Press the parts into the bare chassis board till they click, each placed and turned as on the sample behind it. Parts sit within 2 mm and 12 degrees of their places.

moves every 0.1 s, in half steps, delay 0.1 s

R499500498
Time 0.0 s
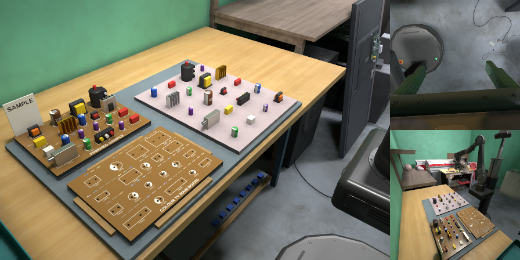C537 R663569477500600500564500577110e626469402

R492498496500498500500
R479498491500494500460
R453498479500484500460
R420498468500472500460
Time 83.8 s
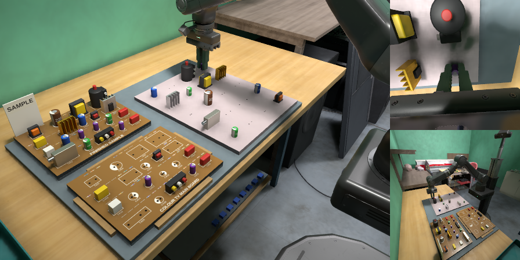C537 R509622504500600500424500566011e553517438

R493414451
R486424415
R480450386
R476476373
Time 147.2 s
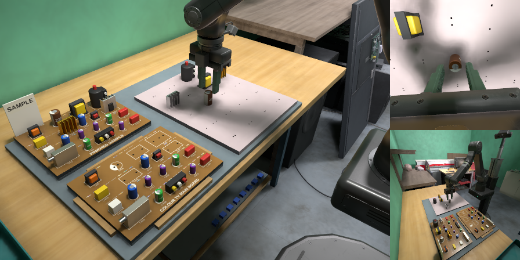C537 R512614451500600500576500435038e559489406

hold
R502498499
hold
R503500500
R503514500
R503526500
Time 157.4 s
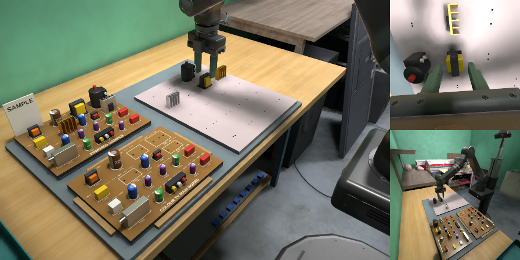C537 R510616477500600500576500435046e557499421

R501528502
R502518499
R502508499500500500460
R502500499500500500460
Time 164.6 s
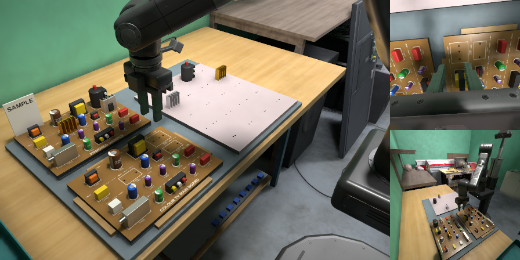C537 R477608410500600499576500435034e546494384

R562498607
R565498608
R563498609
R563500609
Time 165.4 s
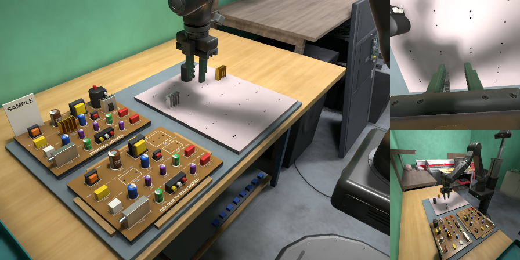C537 R504608459500600499576500435034e558492409

R562500607
R561500603
R552508587
R538518567
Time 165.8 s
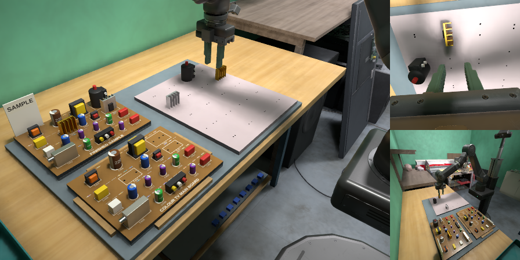C537 R518608482500600499576500435034e563495423

R521524537
R509524511
R503514500
hold
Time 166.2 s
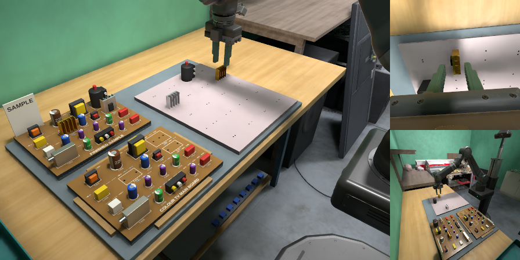C537 R524613492500600499576500435034e563499429

hold
hold
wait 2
R499498496
hold
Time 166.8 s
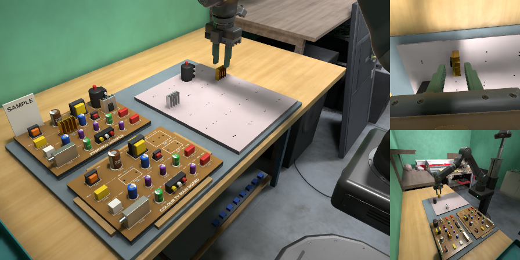C537 R524614492500600500576500435034e563499430

hold
hold
R500508497
R500516497
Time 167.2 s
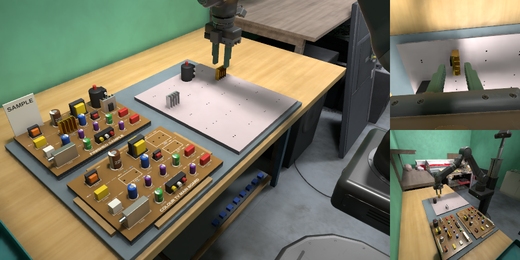C537 R524614492500600500576500435034e563499429

R500524500
R502526499
R502526499
R502522499
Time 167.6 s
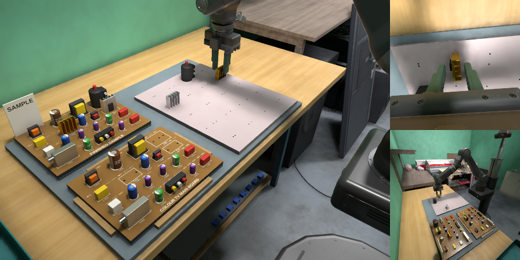C537 R523620492500600500576500435034e562502431

R502512499
R502504499500500500466
R502502499
hold
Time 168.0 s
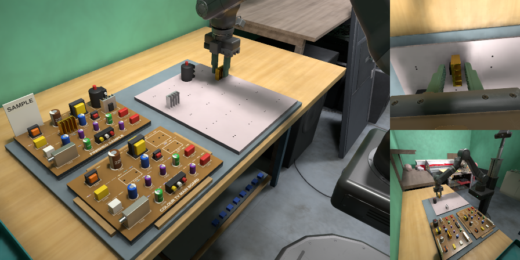C537 R523622492500600500576500435034e561503432

hold
hold
hold
R500496497
R500482497
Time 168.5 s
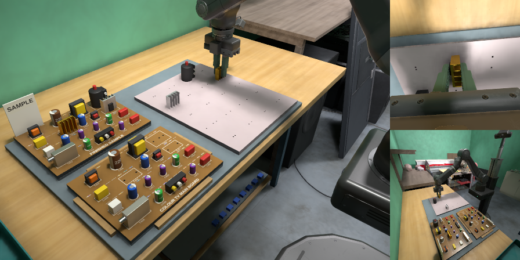C537 R524623492500600500576500435019e560504432

R499464496
R492438481
R482422460
R469436426
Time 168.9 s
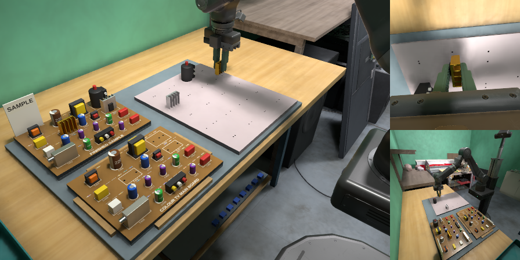C537 R522615490500600500576500435019e562499429

R454464400
R448484386
R447494385
R448498386
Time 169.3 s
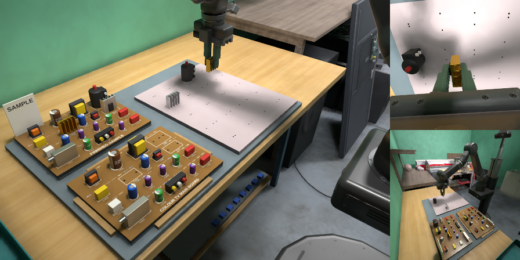C537 R513606470500600500576500435019e562491415

R448498386
R450498385
R448500386
R447498385
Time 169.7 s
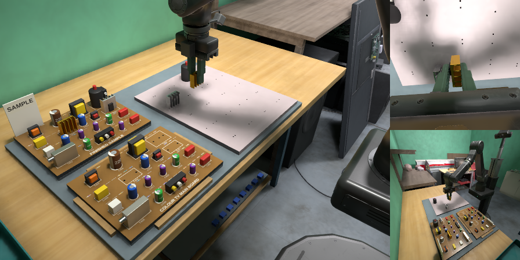C537 R501606445501600500576500435019e558488401

R447498385
R448498386
R450500388
R448498386
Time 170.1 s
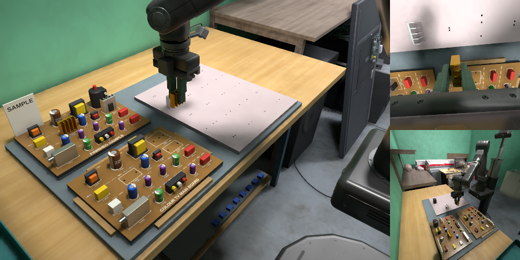C537 R489606419501600500576500435019e553488388

R448498386
R451498387
R450500388
R452506394
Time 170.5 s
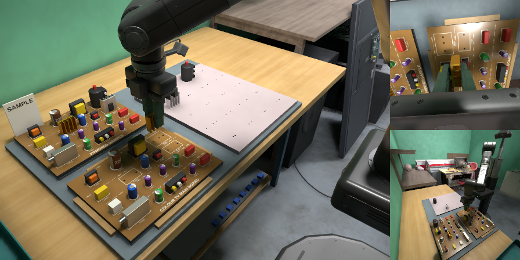C537 R477606394501600500576499435019e548491376

R458518404
R473538437
R487556469
R498550491
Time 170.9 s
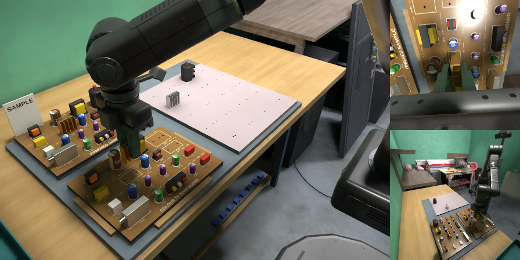C537 R468611374501600500576499435019e542497365

R502532499
R503512500
hold
hold
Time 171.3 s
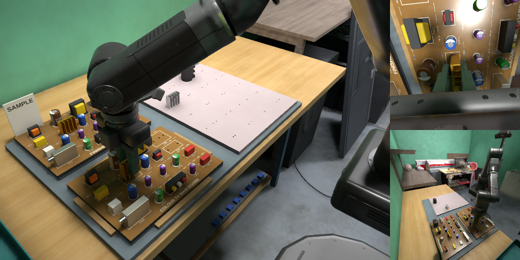C537 R467619372500600499576499435019e538502364

hold
hold
R504498502
R505498503
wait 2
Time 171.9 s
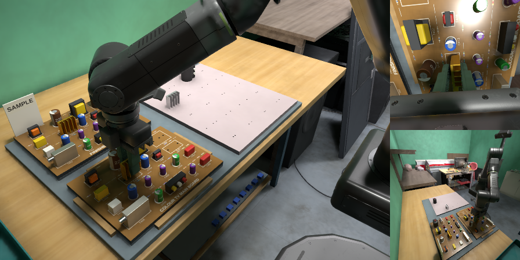C537 R467619373500600500576499435019e539501365

hold
R499502498501500502500
R497506497
R503506500
R507504505
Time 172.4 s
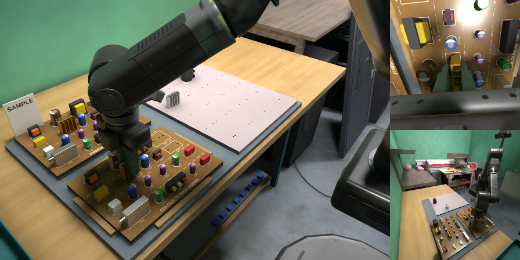C537 R467620372500600500576500435019e538502364

R505508503
R502512499
R502520499
R502528499
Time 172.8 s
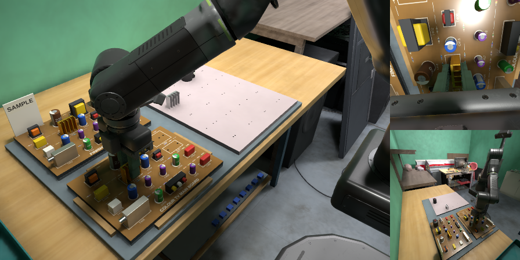C537 R467621373500600500576500435019e537503364

R503530500
hold
hold
R503516500
R503506500
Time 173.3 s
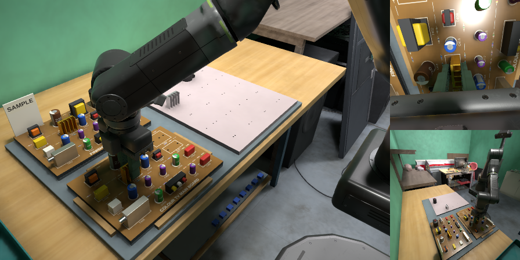C537 R467622373499600501576501435019e537503364

R503500500
R503496500
hold
R503494500
hold
